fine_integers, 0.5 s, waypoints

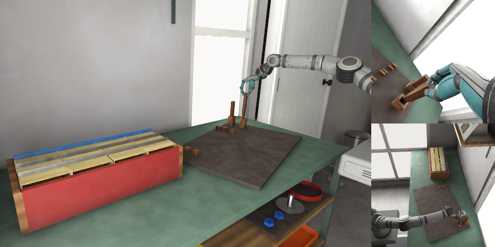R 718 22 198, 10 3 -100, 96 27 10, 10, tips 13 28 104, 20 50 105, 5 51 105. Base. Camera -91 1077 428, 74 -60 -30, -62 -78 2
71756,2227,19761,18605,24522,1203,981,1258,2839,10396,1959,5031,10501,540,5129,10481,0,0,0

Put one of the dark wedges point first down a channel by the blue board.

70547,5296,27569,20266,23135,1153,0,1362,3883,10063,1869,4457,10321,515,4777,10329,44,19,0
